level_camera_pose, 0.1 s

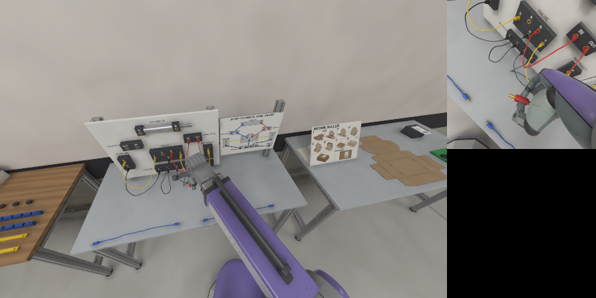R -151 652 403, 4 96 -27, -38 27 88, 0, tips 18 36 104, 19 58 104, 7 33 70, -8 29 64, -17 31 56. Base. Camera 920, 0 70 72, 100 0 0
R462663351504596473462527588000t500500500i500500500m500500500r500500500l500500500 B500500500

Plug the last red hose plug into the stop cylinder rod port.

R461659353498595470478529593000t500510494i503488493r499500499l501500500
